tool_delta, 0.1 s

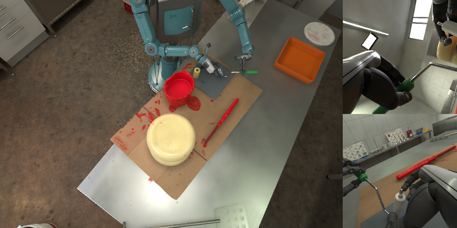R 370 1069 732, 86 50 7, 10 -2 -99, 34, tips 15 14 112, 15 81 113, 6 44 71. L 499 1024 698, -9 26 -96, 49 85 19, 16, tips 15 -29 124, 20 -60 125, 5 -60 125. Base. Camera 1160, 3 93 36, 100 -4 0

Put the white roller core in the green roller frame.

R500500500500500500503t500498500i500501501m500499503 L500500500500500500485t500478492i500512495m500507497 B500500500
